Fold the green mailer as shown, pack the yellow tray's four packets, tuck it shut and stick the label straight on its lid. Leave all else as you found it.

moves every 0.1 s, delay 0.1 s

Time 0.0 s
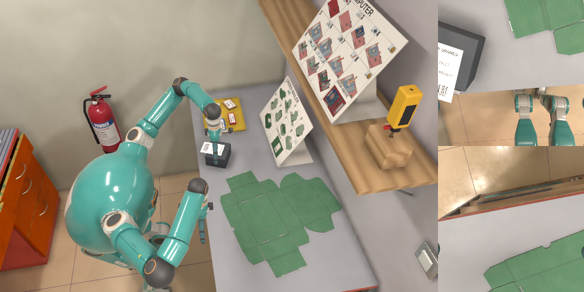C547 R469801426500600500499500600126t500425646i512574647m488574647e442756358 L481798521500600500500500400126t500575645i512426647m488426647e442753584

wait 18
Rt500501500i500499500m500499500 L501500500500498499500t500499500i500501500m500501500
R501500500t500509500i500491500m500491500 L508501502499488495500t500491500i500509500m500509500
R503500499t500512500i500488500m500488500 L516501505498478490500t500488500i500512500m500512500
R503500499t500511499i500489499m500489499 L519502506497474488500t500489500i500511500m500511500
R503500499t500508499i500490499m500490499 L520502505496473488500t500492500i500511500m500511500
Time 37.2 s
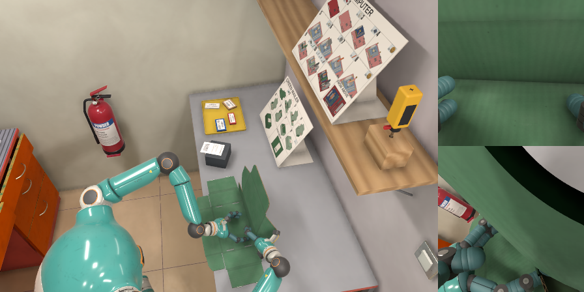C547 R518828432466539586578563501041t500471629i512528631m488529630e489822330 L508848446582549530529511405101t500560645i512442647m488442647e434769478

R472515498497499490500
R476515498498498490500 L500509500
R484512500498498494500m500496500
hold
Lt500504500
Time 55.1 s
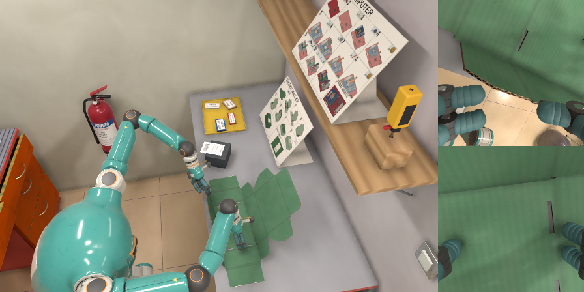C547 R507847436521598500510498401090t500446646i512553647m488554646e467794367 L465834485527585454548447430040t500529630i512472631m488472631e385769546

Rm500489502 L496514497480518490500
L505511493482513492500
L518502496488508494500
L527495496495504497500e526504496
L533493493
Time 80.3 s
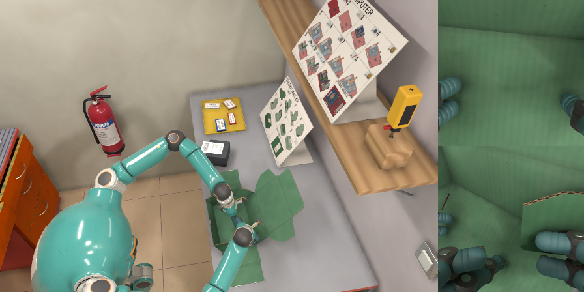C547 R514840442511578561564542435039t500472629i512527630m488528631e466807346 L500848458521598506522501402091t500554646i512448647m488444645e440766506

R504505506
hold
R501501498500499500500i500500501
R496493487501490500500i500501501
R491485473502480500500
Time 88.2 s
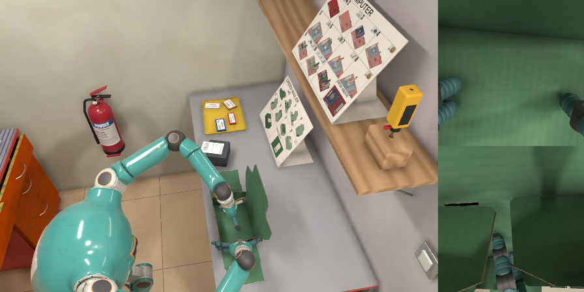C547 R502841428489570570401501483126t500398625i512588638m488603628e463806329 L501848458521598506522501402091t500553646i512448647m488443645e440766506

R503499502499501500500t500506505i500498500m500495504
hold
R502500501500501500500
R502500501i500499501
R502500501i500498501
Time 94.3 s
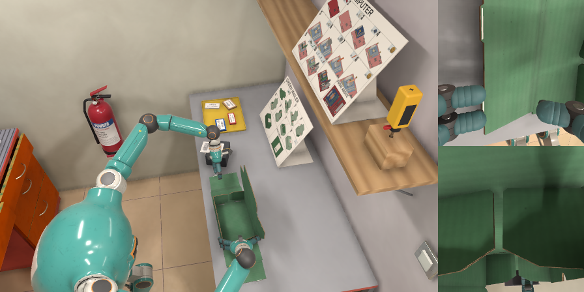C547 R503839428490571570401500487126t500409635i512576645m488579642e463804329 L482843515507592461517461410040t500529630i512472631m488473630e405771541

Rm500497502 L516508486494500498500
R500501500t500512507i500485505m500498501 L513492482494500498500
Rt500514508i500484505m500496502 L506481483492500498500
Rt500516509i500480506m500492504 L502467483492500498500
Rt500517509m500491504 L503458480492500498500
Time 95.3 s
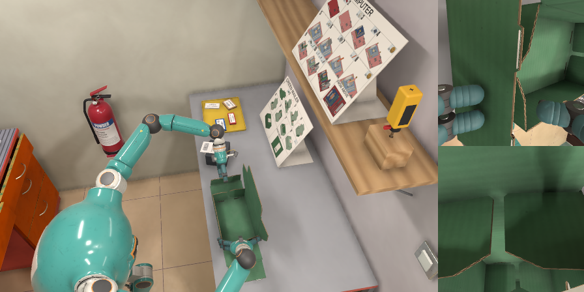C547 R503839428490570570401499486126t500405633i512577644m488583640e463804329 L490822490511580442515441421041t500529630i512471631m488471631e409769538

Rt500521511 L510493457496500499500m500502500
Ri500479506 L505497478m500501500
Rt500513507i500484505m500498501 L500500504500500500500
Rt500510506i500490504m500501500 L494503527502500500500
Rt500511507 L491507542504500501500i500500501m500499500e485500508
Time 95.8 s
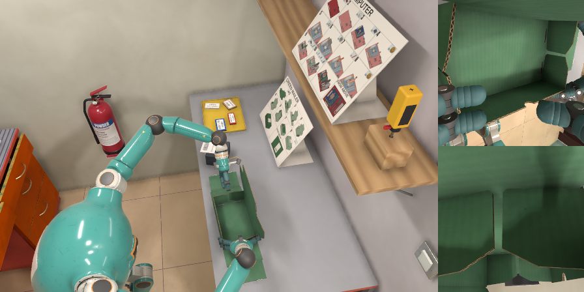C547 R503839428490571570401500487126t500409635i512576645m488579642e463804329 L492819479512578439515438423040t500529630i512472630m488473631e414768535

Rt500515508i500487504m500496502 L490512548e486502508
Rt500519510i500482506m500491504 L491515543502500501500e487504507
Rt500518509 L494511526
L498504508
Rt500517508m500493503
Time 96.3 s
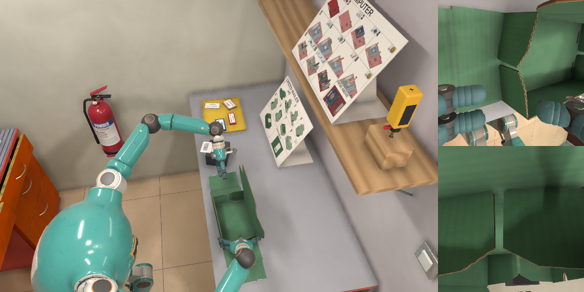C547 R504839428491571570401500487126t500410636i512576645m488580642e463804329 L489824499511581442516441421040t500529630i512472631m488472631e408770539

hold
Rt500512506i500487504m500495502 L499500501
Rt500504502i500496502m500498501 L496500508502500500500
R500502501t500499500i500501500m500501500 L493501515504500500500
Rt500498499i500502499m500502499 L492501518504500501500
R500502501t500498498i500503498m500503498 L492501519504500501500
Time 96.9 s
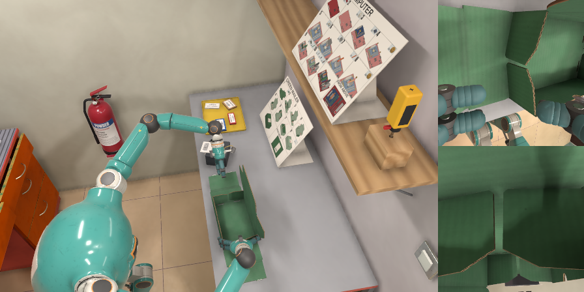C547 R503839428490571570401500487126t500408635i512578644m488581641e463804329 L487825502511582445516443419040t500529630i512472631m488472631e406770540

Rt500497497i500503497m500504497 L492502519505499501500
Rt500497497i500512491m500507495 L491502519505499501500
R500501501m500509495 L491501518504500502500
Rt500500499i500508495m500509495 L492501517504500502500
Rt500502501i500501500m500503498 L495501510
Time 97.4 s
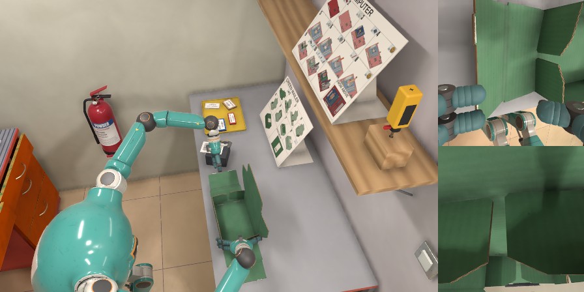C547 R503840429490571570401500487126t500403630i512588637m488590636e463804329 L482825513510587452517451415040t500529630i512472631m488472631e402769541

Rt500505504i500496503m500494504 L498500503501500500500
Rt500509507i500491505m500488507
Rt500514509i500488506m500484508
Rt500511506i500492504m500490505
Rt500506503m500495503
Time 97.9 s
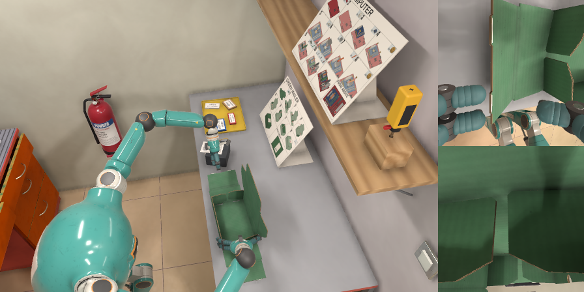C547 R504840429491571570401500487126t500407633i512585639m488588637e463804329 L481826516509588454518453414040t500529630i512472631m488472631e401769542

Rt500502501i500500501m500499501
Rt500499500i500502500m500501500
Rt500498499i500503499m500501500 L501502496499500500500
Ri500503498 L505508480495499499500
Rt500499499i500503498 L510513465491499497500e505504499
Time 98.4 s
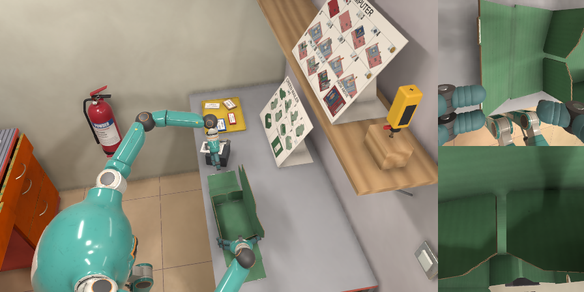C547 R504839429491571570401500487126t500409635i512582641m488587638e463804329 L481826515509588453518452414040t500529630i512472631m488472631e401769542

Ri500503498m500500501 L512516459490497495500e505503499
Rm500501500 L514517459490495492500
Ri500502499 L516518462490492487500
Rm500499500 L518519464491489485500
Rt500500501 L515515467494492488500
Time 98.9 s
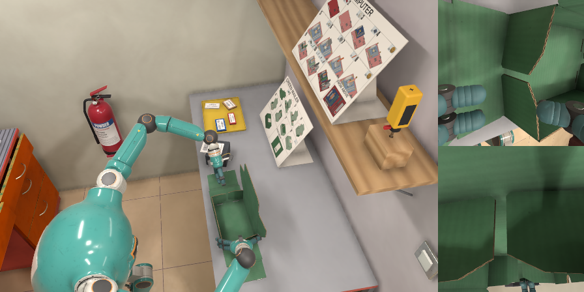C547 R504840429490571570401500487126t500407633i512586639m488589637e463804329 L488834493524576440517435425040t500529630i512472631m488472631e402772542

L511510470497496494500
L507506477
L504503485
L501500493500500499500
L500500498
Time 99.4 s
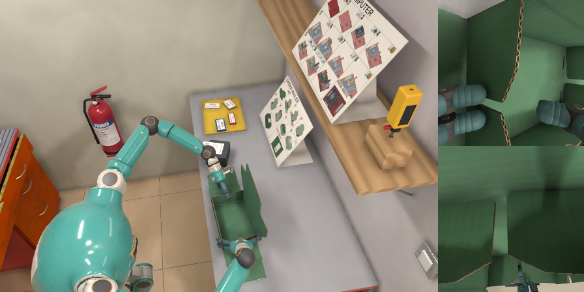C547 R504840429491571570401500487126t500406633i512586639m488589637e463804329 L493839479536569438515429431040t500529630i512472631m488472631e406775541

hold
hold
Rt500502501i500499501m500497502
Rt500508504i500494503m500492504
Rt500515508i500487506m500486507
Rt500519510i500484507m500482508
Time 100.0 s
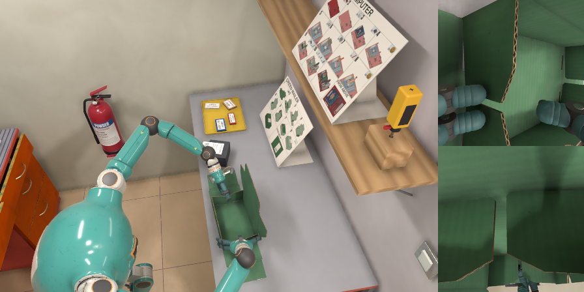C547 R504840429491571570401500487126t500407634i512585640m488588638e463804329 L493839478537569438515429431040t500529630i512472631m488472631e406775541

Rt500516508i500487505
Rt500517508i500488504m500486506 Lm500501500
Ri500488505 Li500500499
Rt500516507i500489504m500488505
Rt500513507i500490504m500490505
Rt500514507i500489504m500489505
Rt500516508i500487505m500488506
Rt500518508i500485505m500486506
Rt500519509i500483506m500485507
Rt500515508i500487506m500489506 Lm500502500
Rt500512507i500490505m500492505
Rt500512506m500491504
Rt500519509i500483506m500484507
Rt500518509 L499498504500500501500
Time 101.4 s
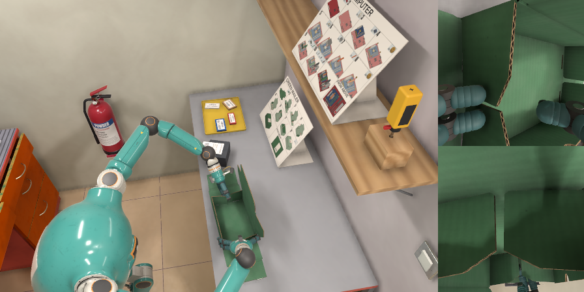C547 R503839429490571570401500487126t500411637i512577644m488582641e463804329 L493839479537569438515429431040t500529630i512472630m488472631e406775541

Rt500519509i500482506m500484507 L493487518501503505500
Rt500520509 L487476532503506509500
Rt500518508i500484505m500486505 L483471536505509513500m500499500e496485498
Rt500517508m500488505 L483473536507510514500
L484481540509506510500
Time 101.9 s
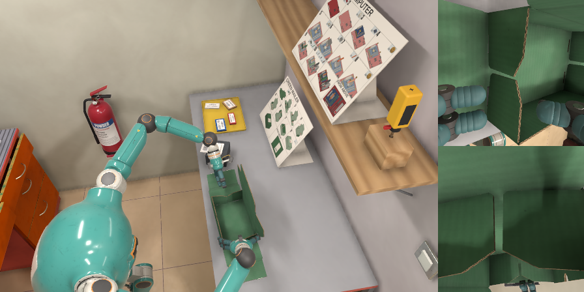C547 R503839429490571570401500486126t500410636i512576645m488580642e463804329 L487829492520577439517436425040t500529630i512472630m488473631e403771541

Rt500515507i500486504m500491504 L484490545510502506500
Rt500513507i500488504m500492504 L483493547511501504500
Rt500512506i500489504m500493503 L485495541510501503500
Rm500493503 L492497525
Rt500511506m500493503 L498499508502500501500
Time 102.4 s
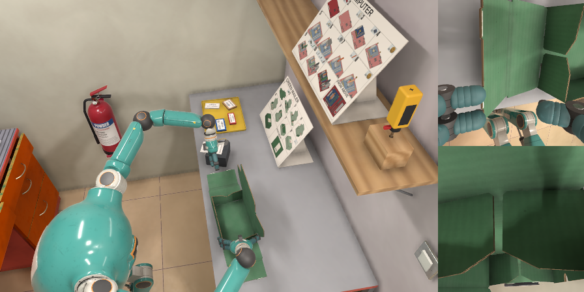C547 R503839429490571570401500486126t500410636i512576645m488581642e463804329 L479824515511588453519452414040t500529630i512472630m488472631e398768542

hold
Rt500512507i500488505
L501505499
L501521497502500500500
Rt500516508i500483505m500489505 L501536495504500501500
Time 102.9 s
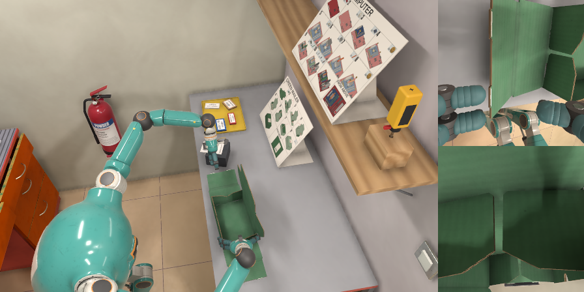C547 R503839429490571570401500486126t500410636i512576645m488581642e463804329 L479826516510589455520453414040t500529630i512472630m488472631e398768542

Rm500490504 L503542493
Rt500515507i500484505m500491504 L505538489500499500500e510506498
Rt500513506i500486504m500493503 L509523481498499499500
Rt500511506i500488504m500495503 L512503474496500498500
Ri500489504 L511484476493500498500
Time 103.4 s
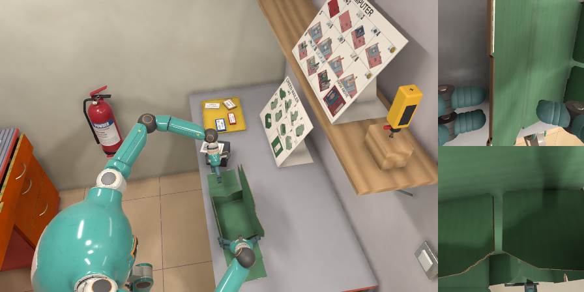C547 R503839429490571570401500486126t500410636i512575645m488580642e463804329 L482843508510589455520454413040t500529630i512472630m488472631e403772542

Rt500512506m500494503 L510469479492500498500
L509465477493500498500
Rt500511506i500490504m500494503 L508469472493500498500
Ri500489504 L508474468494500498500
Rt500512507i500487505m500493504 L508479469495500499500e508492494
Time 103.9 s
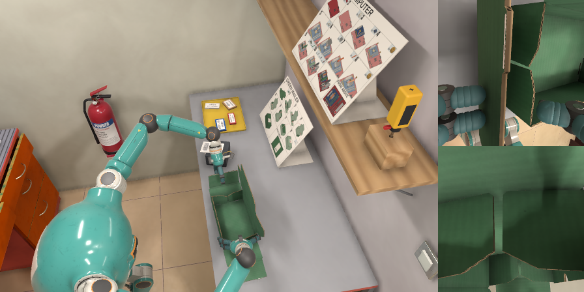C547 R503839429490571570401499486126t500410636i512576645m488581642e463804329 L486827494513582444518442420040t500529630i512472630m488472631e405770540

Rt500519509i500482505m500487505 L506488481e506493495
Rt500521510i500480506m500485506 L503496488e504499498
Rt500519509i500483505m500487505 Li500506500m500507499
Rt500517509i500485505m500491504 Li500507500m500509499
Rt500515508i500486505m500493503 L501503496i500509500m500510499
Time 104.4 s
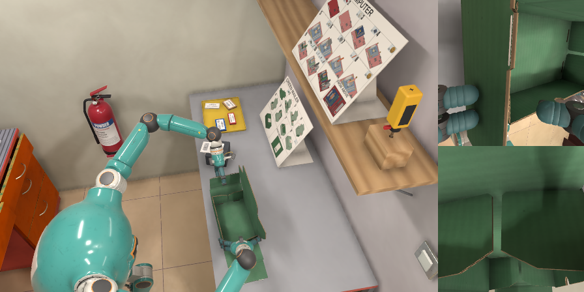C547 R504839427490571570401499487126t500409635i512575645m488579642e463804328 L488822489514581442518441422046t500529630i512467630m488466631e407768539

Rt500514508i500487505m500494503 L499507504499501500500m500511498
Rm500495503 L496509516500500500500i500509500m500511498
Ri500487504 L495503530499500500500i500507500m500509498
Rt500512507i500488504 L496495537498499498500i500502500
Rt500511506i500491503m500495502 L504489528499494492500i500498500m500501500
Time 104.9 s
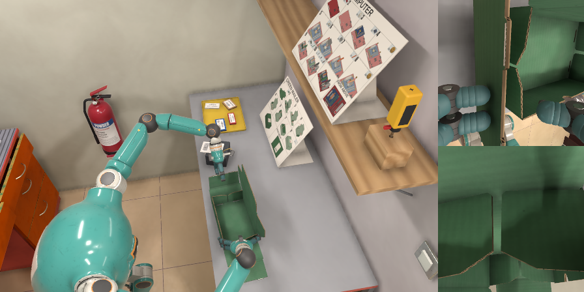C547 R504839429490571570401500487126t500409636i512575645m488581642e463804329 L486824498514580442518440422036t500529630i512476631m488477630e405769540

Rt500510505i500494502m500498501 L513488515500489486500i500496500m500496501
Ri500496502m500499501 L520491505502485482500m500495501
Rt500509505i500496502 L525494500503484480500
Rt500512507i500492503m500495503 L533497496503485481500m500497500
Rt500518509i500486505m500489505 L540501495503487485500e512499496
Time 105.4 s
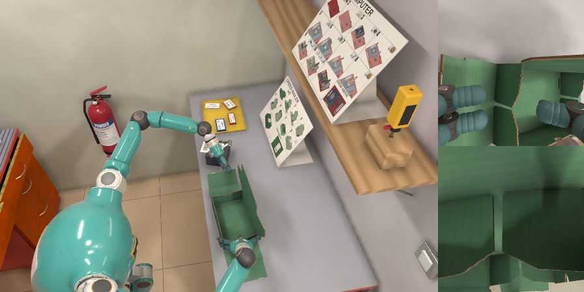C547 R504839429490571570401500487126t500409636i512577645m488583641e463804329 L495819503546573449517436425039t500529630i512473631m488474630e395769544

Rt500522511i500481506m500485506 L541502499502493492500m500499500
Rt500521510 L539501505501498497500
Ri500483505m500488504 L538501508
Rt500517508i500487504m500494503 L533501508
Rt500514507i500490503m500497501 L519501504
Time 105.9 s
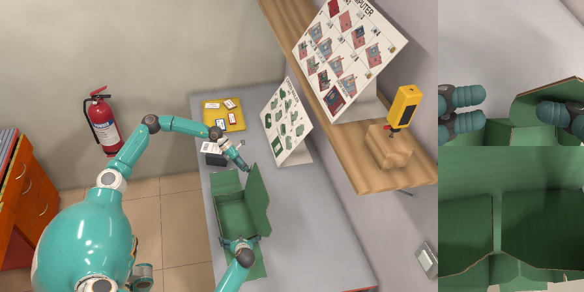C547 R504839429492571570401500489126t500409636i512575646m488578643e463804329 L519819504561566456517435425040t500529629i512472631m488472630e408771539

Rt500513507i500492503m500499501 L502501500
L477499495
Ri500491503 L457499492500500502500
Rt500515508 L450498496499503505500
L450498504499508510500t500501500
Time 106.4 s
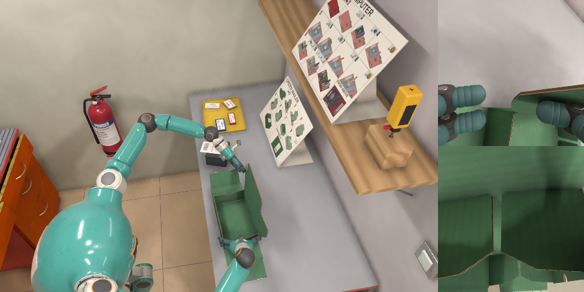C547 R504839429491571570401500488126t500409636i512575645m488581642e463804329 L509819503560567456517436425040t500529629i512472631m488472630e403770541

L453499514498513516500e482495504
R500502500t500512507 L456500521497516520500e497496500
L458502527498518523500
L464504526499517522500
Rt500510506i500492503m500497502 L479502515499510513500t500499500
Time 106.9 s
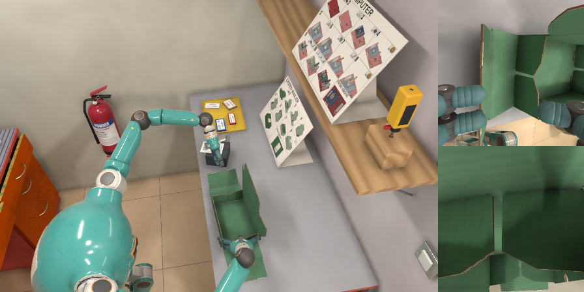C547 R504839429491571570401500487126t500410636i512576645m488582642e463804329 L485819514523580444518440422041t500530629i512472631m488472630e396769543

Rt500509505i500494502m500498501
Ri500496502m500498501
Rt500508504i500498501m500498501
Rt500510505i500495502m500495502 L497503501500500500500
Rt500515507i500489504m500491504 L486512505497499498500
Rt500520509i500484505m500486506 L476521509494497495500
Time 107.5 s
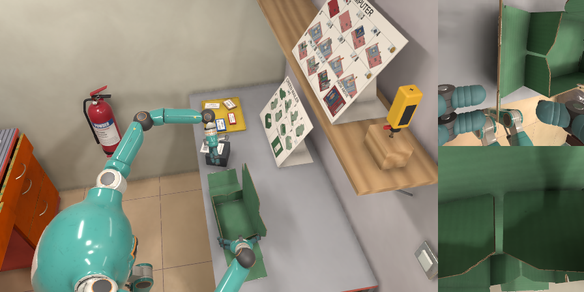C547 R504839429491571570401500487126t500410636i512577644m488583641e463804329 L480820516513581442518441421040t500529629i512472631m488472630e398769543

Rt500522510i500481506m500485506 L475527509493497496500
Rt500523510m500485506 L480530506493499497500
Rt500521509i500483505m500488505 L488533503
Rt500518509i500485505m500491504 L495533500
Rt500516508i500486505m500492504 L503528493501499499500
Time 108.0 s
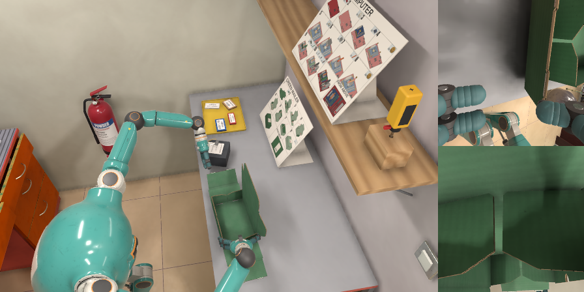C547 R504839429491571570401500487126t500411637i512576645m488580642e463804329 L470835520520573435517432429040t500529629i512472631m488472630e387772547

Rt500515507i500487504m500493503 L509521488503496497500
Rt500513507i500489504m500495503 L519511484502493493500
Rt500511506i500490504m500496502 L529504482501491490500
Rt500510505i500491503m500496502 L534500483500490490500
Rt500510505i500492503m500496502 L535496485498490490500t500501500e510501498
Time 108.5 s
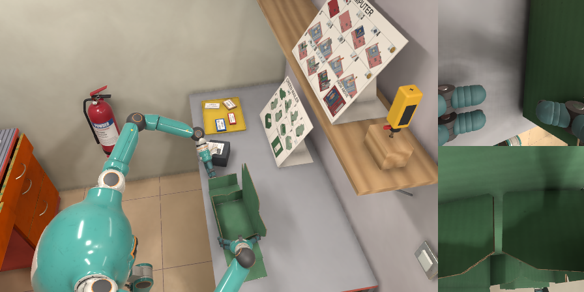C547 R504839429491571570401500487126t500410636i512576645m488581642e463804329 L478844513533571438517431429040t500529629i512472631m488472630e389774547

Rt500512506i500489504m500494503 L534491485497491490500e512499497
Rt500516508i500486505m500491504 L530490486497493491500
Rt500515508m500492504 L517494492499496495500
L505498498500498498500
Rt500514507
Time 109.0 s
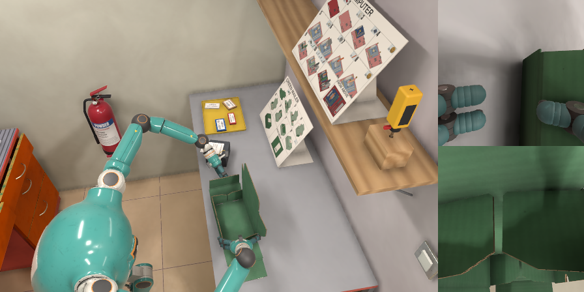C547 R504839429491571570401500487126t500410636i512576645m488581642e463804329 L494840505552562441515426435040t500529629i512472631m488472630e394775545

Rt500512506i500488504m500494503
Rt500510505i500490503m500495502
Ri500491503m500496502 L501499497t500500501
Rt500511506 L506493487498500500500
Rt500512507i500489504m500495503 L511488476496500499500
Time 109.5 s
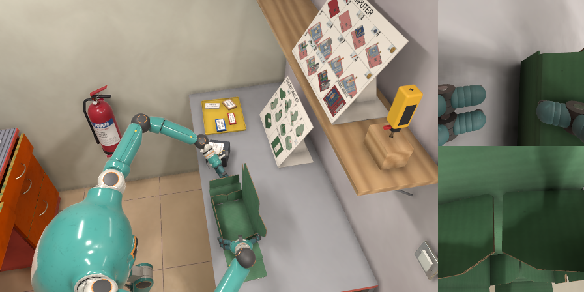C547 R503839429491571570401500487126t500410636i512576645m488581642e463804329 L494839505553562442515425435040t500529630i512472631m488472630e394775545

Rt500513507i500488504m500494503 L512489470496500499500
L510492470496500499500
Rt500511506i500489504m500494503 L507497475494500498500t500501500
Rt500510505i500491503m500496502 L506501481493500498500
Ri500493503 L505504483495499498500
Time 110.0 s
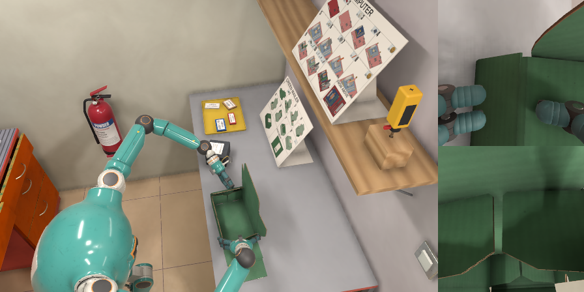C547 R504839429491571570401500487126t500410636i512576645m488582642e463804329 L499835490554554436514419443040t500529630i512472631m488472630e399776544

Rt500509505m500497502 L505505485499498498500
Rt500511506i500491503m500496502 L505508488508498501500
Rt500516508i500486505m500492504 L504510490516498503500
Rt500522510i500480506m500486506 L503507493513498502500
Rt500519510i500483506m500488505 L501505498t500500502
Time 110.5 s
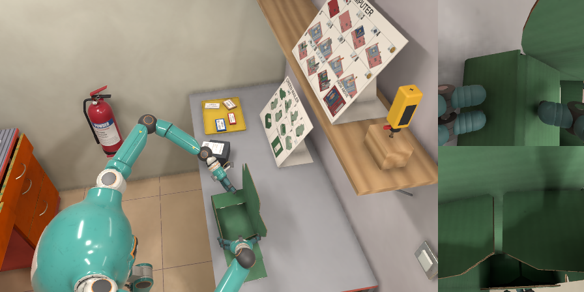C547 R504839429491571570401500487126t500410636i512576645m488582642e463804329 L501837484557560444515425435041t500530629i512472631m488472630e403773542

Rt500517509i500485505m500491504 Lt500499502
Rt500515508i500486505m500494503
Rt500510506i500490504m500497502 Lt500498501
Rt500504502i500497501m500499501
R500501501t500499499i500501500m500499500 L500503501t500497501
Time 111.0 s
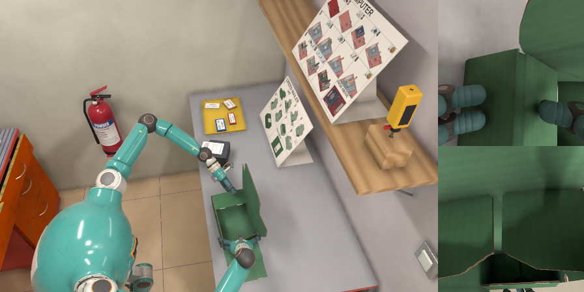C547 R504839429491571570401500487126t500409636i512576645m488582642e463804329 L501837484557561445516426434042t500531630i512472631m488472630e404771541

R501501501t500498499i500502500m500501499 L500502501
Rt500498498i500503499m500502498 L500501501t500497500
R501500500t500497497i500503498m500504497 L500501501t500497500
R501499499t500493493i500512491m500512492 L500501501
Ri500517487m500514491 L500500501t500497499
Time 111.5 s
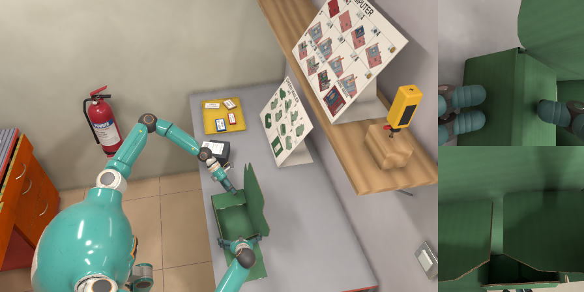C547 R504839429490571570401500487126t500406633i512580644m488584639e463804329 L501837484557561445516427434041t500530631i512472631m488472630e404771541

R501499500t500496495i500512491m500513491 L500500501
Rt500501500i500505496m500505496 Lm500501500
Rt500505504i500501500m500498501
hold
Rt500500501i500499501 Lt500497499m500502500
R500500500t500503502i500494503m500497502
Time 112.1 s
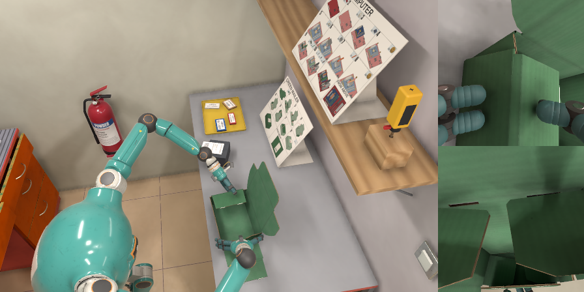C547 R504839428491571570401500487126t500403630i512593634m488594633e463804329 L501836484557562445516427434040t500529630i512472631m488471631e404771541

hold
R499500500t500505503i500495503m500495503 Lt500498498
R498500500
Lm500503500
Lt500497499
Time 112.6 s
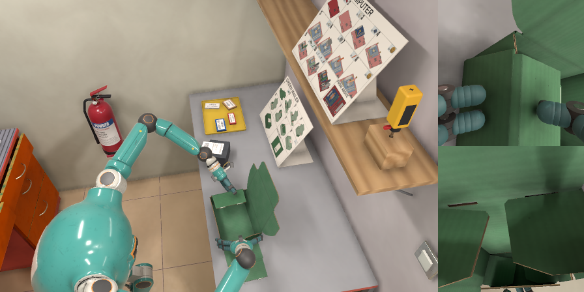C547 R504839428491571570401500487126t500404631i512587638m488591635e463804328 L501836484557562445516427434041t500529629i512472631m488471631e404770541

Rt500503502
hold
hold
hold
hold
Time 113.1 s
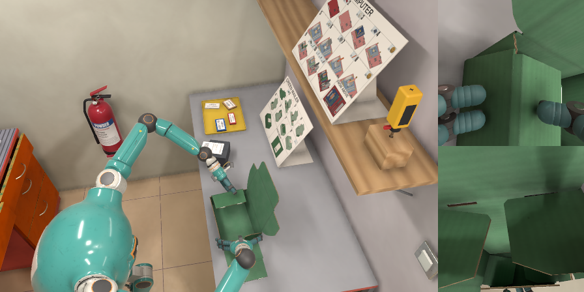C547 R504839428491571570401500487126t500405631i512586638m488590636e463804328 L501836484557562445516427434041t500530629i512472631m488471631e404770541

L500503500501500500500
R501500500 L501507499505500501500
R502500499 L503512498510500502500m500503500
R502500498t500502502 L504515497516500503500t500496500
R502500498i500499501 L503516497519499504500e524468476
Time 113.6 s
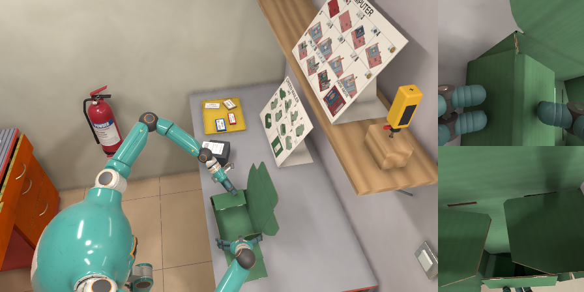C547 R504839428491571570401500487126t500406632i512586638m488590636e463804328 L502838483556567452516434427040t500530628i512472631m488473630e406767539

R503501498 L502514498514499503500e518477481
Ri500504498m500501500 Lt500495502m500502500e510492491
Ri500501500m500499500 L500514502t500495503
Rt500499500i500506496m500504498
Rm500504497 Lt500495504
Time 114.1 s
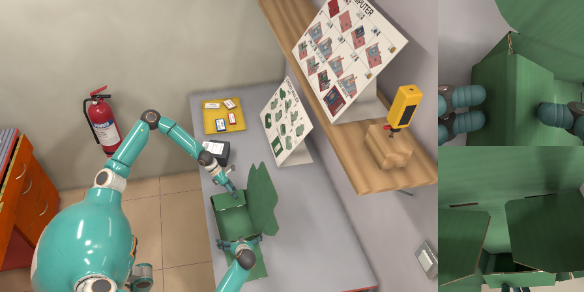C547 R504838427491571570401500487126t500407633i512588638m488590636e463804328 L502838482556574462517445418041t500530627i512472631m488471630e411758533

hold
Rm500501499 Lt500495504m500504500
R503501500i500501499 Lt500495504
hold
Lt500496505
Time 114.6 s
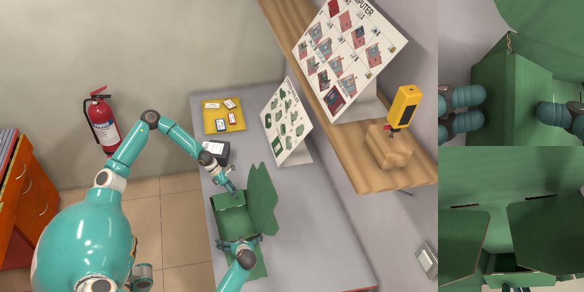C547 R504839427491571570401500487126t500406633i512593634m488593634e463804328 L502838482556573462517445418040t500529628i512472631m488471631e411759533

hold
Lm500505499
R502502501t500492493i500509495m500510494 L501514502
R503503502500501500500m500512493 L501512501t500494503m500505499
R503503502i500507496m500509494 L501510500t500494502e505500497
R503503502500501501500m500501499 L501509500m500506499e504501498
R503503502500502500500t500499499m500499500 L501508500t500494501e504501498
